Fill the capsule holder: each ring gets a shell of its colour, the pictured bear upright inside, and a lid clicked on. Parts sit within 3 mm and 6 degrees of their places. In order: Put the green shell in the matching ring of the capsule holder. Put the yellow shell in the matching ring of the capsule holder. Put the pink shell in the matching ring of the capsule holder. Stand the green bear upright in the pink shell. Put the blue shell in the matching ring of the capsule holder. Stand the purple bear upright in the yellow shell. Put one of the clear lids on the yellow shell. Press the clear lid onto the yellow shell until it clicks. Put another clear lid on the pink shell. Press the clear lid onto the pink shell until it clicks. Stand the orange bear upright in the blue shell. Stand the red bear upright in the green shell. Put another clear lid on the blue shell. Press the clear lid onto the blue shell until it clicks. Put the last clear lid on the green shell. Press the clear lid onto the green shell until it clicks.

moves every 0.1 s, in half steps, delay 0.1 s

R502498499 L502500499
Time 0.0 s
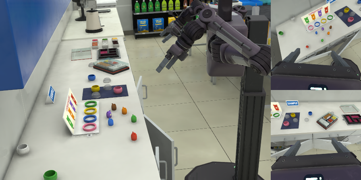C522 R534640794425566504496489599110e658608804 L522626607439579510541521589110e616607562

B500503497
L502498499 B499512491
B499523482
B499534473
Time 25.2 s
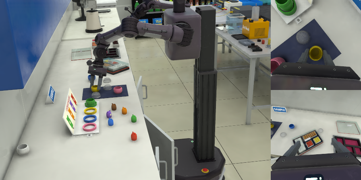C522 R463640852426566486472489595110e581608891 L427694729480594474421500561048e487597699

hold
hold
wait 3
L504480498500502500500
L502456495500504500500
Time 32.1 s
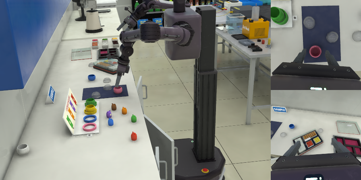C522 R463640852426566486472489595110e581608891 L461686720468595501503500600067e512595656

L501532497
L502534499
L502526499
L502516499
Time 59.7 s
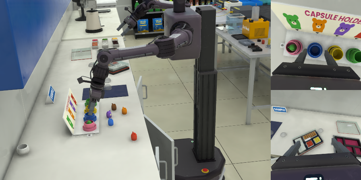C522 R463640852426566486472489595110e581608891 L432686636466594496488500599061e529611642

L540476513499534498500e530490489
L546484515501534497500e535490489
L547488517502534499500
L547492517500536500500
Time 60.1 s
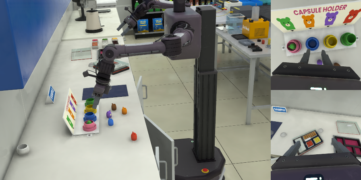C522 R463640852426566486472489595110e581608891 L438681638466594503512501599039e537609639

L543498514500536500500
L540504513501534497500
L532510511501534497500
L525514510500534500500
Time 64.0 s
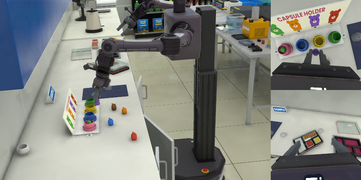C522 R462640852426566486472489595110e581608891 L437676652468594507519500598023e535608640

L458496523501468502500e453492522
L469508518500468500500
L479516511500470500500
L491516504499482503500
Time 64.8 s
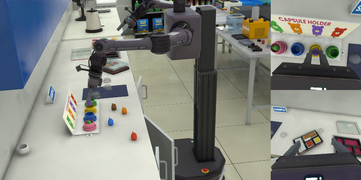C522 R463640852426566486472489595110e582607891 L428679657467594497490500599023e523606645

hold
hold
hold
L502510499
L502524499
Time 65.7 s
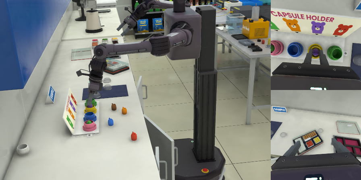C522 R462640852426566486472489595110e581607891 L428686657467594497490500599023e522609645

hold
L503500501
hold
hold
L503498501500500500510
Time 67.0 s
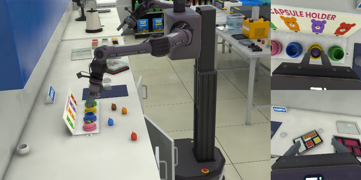C522 R463640852426566486472489595110e581607891 L428688657467594497490500599033e522610645

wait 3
L501480502
L502460508
L506452539500504500500
L510454573500508500534
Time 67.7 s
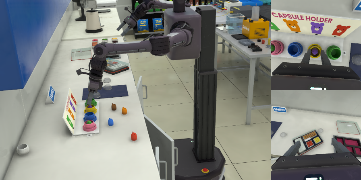C522 R462640852426566486472489595110e581607891 L428683658467594497490500600033e522608645

L512472595500510500500
L512488604500510500500e477488516
L513500606500510500500
L513502606500510500500
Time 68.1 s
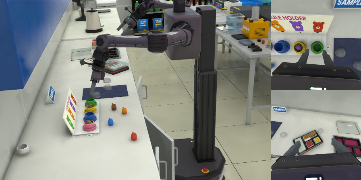C522 R463640852426566486472489595110e581608891 L430678679467594499498500600054e520606647

L515504606500510500500
L515504606502510499500
L514504605502510499500
L514502607500510500500e454492543
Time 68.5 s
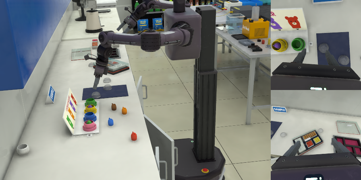C522 R463640852426566486472489595110e581608891 L433679703467594502505500600067e512605653

L514502607500510500500e454488547
L513502606500512500500
L514504603500512500500
L514504603500510500500
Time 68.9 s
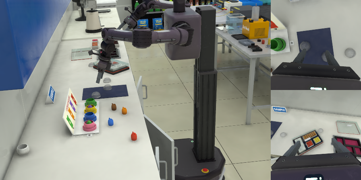C522 R463640852426566486472489595110e581608891 L435680727467594504514500599067e502603663

L514504605501510502500
L514502605501510502500
L514504603502510499500
L514510603502510499500
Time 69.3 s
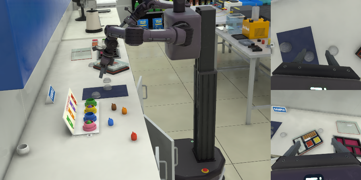C522 R463640852426566486472489595110e581608891 L438681751467594507521500598067e493604678

L513516592500510500500e475502575
L511522575501508502500
L507524546
L504524521
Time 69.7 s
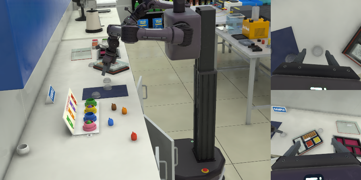C522 R463640852426566486472489595110e581608891 L440685770468594509527500596067e487605694

L503514505
L504504498500500500500
hold
hold
hold
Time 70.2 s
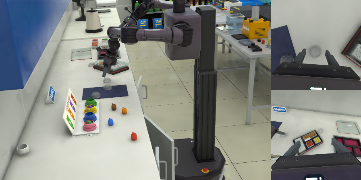C522 R463640852426566486472489595110e581608891 L440688771468594509527500596067e486607697

hold
hold
L502498495
hold
hold
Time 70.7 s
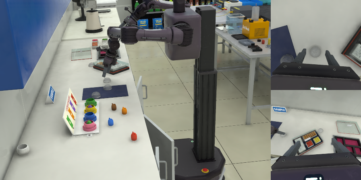C522 R463640852426566486472489595110e581608891 L440688771468594509527500596067e486607697

hold
L502512499
L501526497
L501538497
L502540499
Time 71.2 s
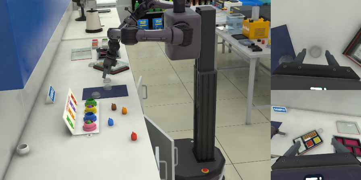C522 R463640852426566486472489595110e581608891 L440691771468594509527500596067e486608697

L504532498
L504518498
L504508498
hold
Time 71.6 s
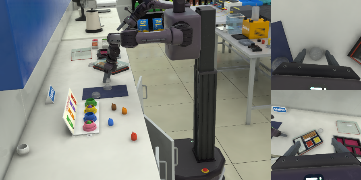C522 R462640852426566486472489595110e581608891 L440698771468594509527500596067e485612697

hold
L502498499500500500479
hold
hold
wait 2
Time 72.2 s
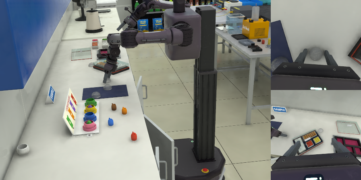C522 R463640852426566486472489595110e581608891 L440699771468594509527500596054e485612697

hold
hold
hold
L503478496500500500496
L502452490
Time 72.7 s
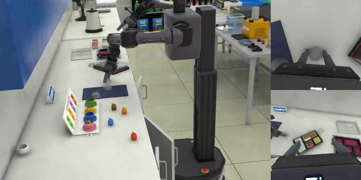C522 R462640852426566486472489595110e581608891 L440698771468594509527500596049e485612697

L498428474500494500500
L497416454500488500500e512454467
L495428427500486500500e521440453
L493452405500486500500e528454439
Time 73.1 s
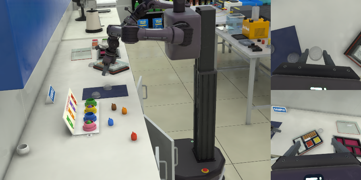C522 R462640852426566486472489595110e581608891 L439682764467594507522500598049e487605692

L491476393500486500500e531482428
L489492389500484500500
L489500389500484500500
L491502388500484500500
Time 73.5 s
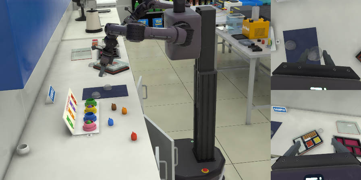C522 R462640852426566486472489595110e581608891 L437678740467594504510500599049e494599677

L491502388500484500500
L489502389500486500500
L488502387500486500500e541500453
L490502386500484500500e539502458
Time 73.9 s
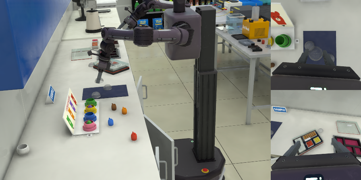C522 R463640852426566486472489595110e581608891 L434679716467594500499499600049e504601662

L491500388500484500500e540508460
L491502388498484501500
L489502389498484501500
L489500389500486500500
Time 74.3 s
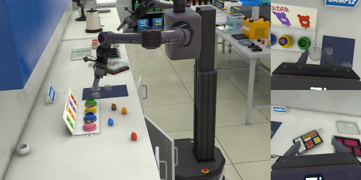C522 R463640852426566486472489595110e581608891 L431679691467594496486500599049e513602653

L491504388500486500500
L490506391498484501500
L491514402498486501500
L495522418500490500500
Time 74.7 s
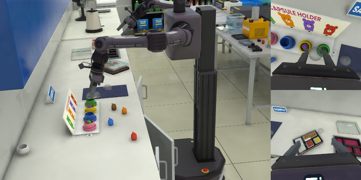C522 R463640852426566486472489595110e581608891 L428680666468594492475500597049e519605648

L497526445
L497524472
L500516491
L502506499
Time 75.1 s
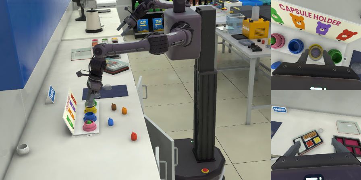C522 R463640852426566486472489595110e581608891 L427686656468594491472500596050e521607647

L504500503500500500505
L504500503
hold
hold
hold
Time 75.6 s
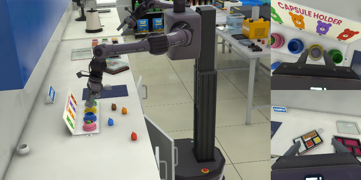C522 R463640852426566486472489595110e581608891 L427687656468594491472500596051e521608647

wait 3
L501498502
hold
L503498501
hold
L503498501
hold
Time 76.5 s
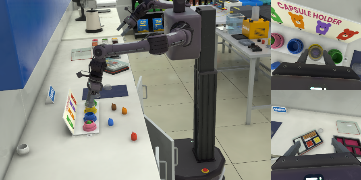C522 R463640852426566486472489595110e581608891 L428687656468594491472500596051e521608647

L503504501
L503510501
L502510499
L502506499
L503504501
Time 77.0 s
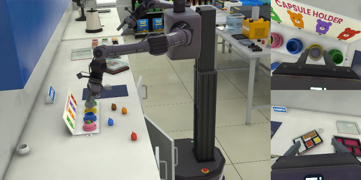C522 R463640852426566486472489595110e581608891 L427689657468594491472500596051e520608647

hold
hold
L502500499500498500510
L502500499500498500506
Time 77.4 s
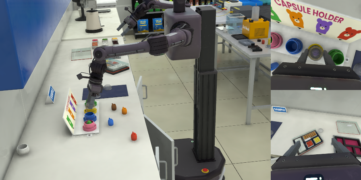C522 R463640852426566486472489595110e581608891 L428689657468594491472500596051e520609647

hold
hold
L501496502
L501482502
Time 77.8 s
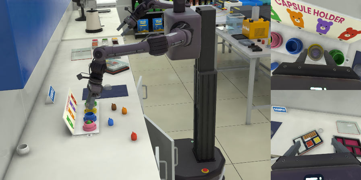C522 R462640852426566486472489595110e581608891 L428690656469594491471500596057e520609647

L500470500
L502470499
L499476498
L499486498
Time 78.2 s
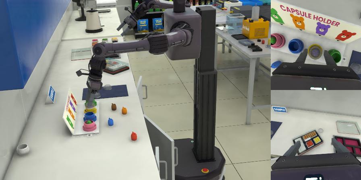C522 R463640852426566486472489595110e581608891 L427685657468594491471500596057e520607647

hold
hold
L503498501498500501471
hold
hold
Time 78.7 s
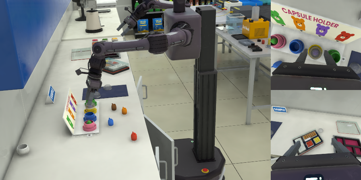C522 R462640852426566486472489595110e581608891 L427683656468594490472500596057e520607647

L502500499
hold
hold
L503500501
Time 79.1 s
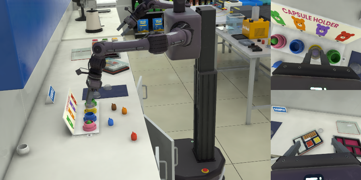C522 R463640852426566486472489595110e581608891 L427683656468594490471500596028e520607647

L503506501
L504514500
L506520499
L509526500
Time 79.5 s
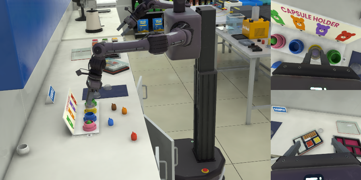C522 R463640852426566486472489595110e581608891 L427685656468594490471500596028e520607647

L508532498
L508536498
L511538499
L510534497
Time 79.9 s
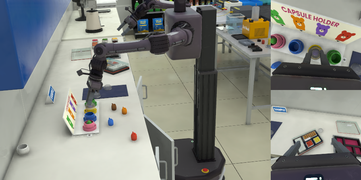C522 R463640852426566486472489595110e581607891 L427685656466593489471500596028e521608647

L508522498
L505506497
L504494498
L504484498
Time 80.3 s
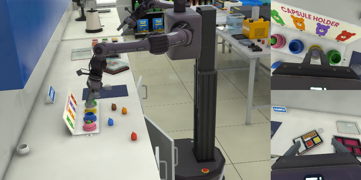C522 R462640852426566486472489595110e581608891 L427685656467594490471501596028e520608647

L504482500
L504486503
hold
hold
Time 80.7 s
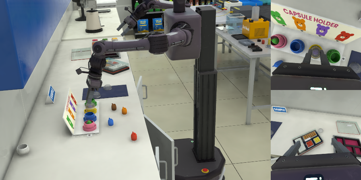C522 R463640852426566486472489595110e581608891 L427682656468594490471500596028e521607647

L502500499
hold
hold
hold
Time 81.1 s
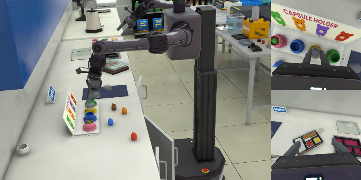C522 R462640852426566486472489595110e581608891 L427682656468594490471500596028e521607647

L504478507
L504460518501502502500e497482504
L512456550501508502500e500476504
L519464582500514500539e493482508
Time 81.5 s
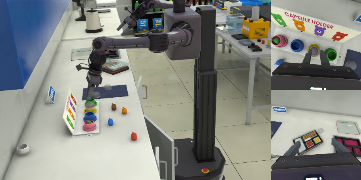C522 R462640852426566486472489595110e581608891 L428677659468594491473500596028e521605647

L522480601500516500500
L523498607500514500500
L523510607500514500500
L523512607502516499500
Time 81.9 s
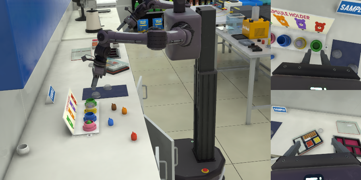C522 R463640852426566486472489595110e581608891 L432674682467594494484500599039e519602648

L523512607502516499500
L525512608500516500500
L523512609500516500500e458492537
L523512607500516500500
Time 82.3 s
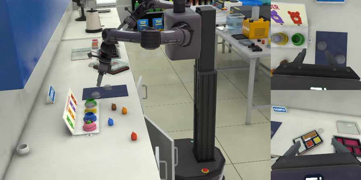C522 R463640852426566486472489595110e581608891 L437677706466594499496500600067e512603654

L523514607500516500500
L523518605502514499500
L522524594502514499500
L518530576501512502500
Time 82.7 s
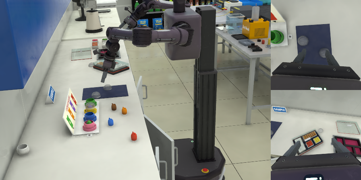C522 R462640852426566486472489595110e581608891 L442681730467594502508500600067e502602664

L511530548501508502500
L506526521
L505514506
L504504498
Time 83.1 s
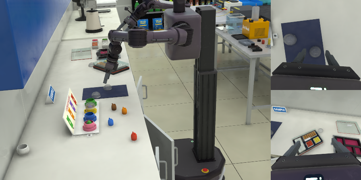C522 R462640852426566486472489595110e581608891 L444687739467594504512500599067e496605671

hold
hold
hold
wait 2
L500498496
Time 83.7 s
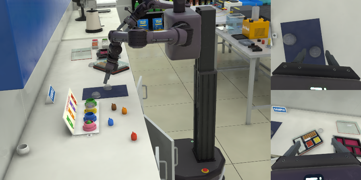C522 R463640852426566486472489595110e581608891 L444687739467594504512500599067e496605671

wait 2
L504500498
hold
L504506498e499494503
L502520499e497500504
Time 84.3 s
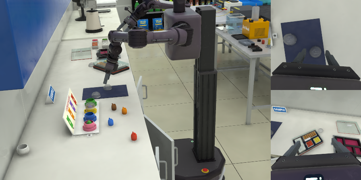C522 R463640852426566486472489595110e581608891 L444687739466594504512500599067e497605671

L502532499e494518505
L504540498e494522505
L502536499e494522505
L502524499e496514504
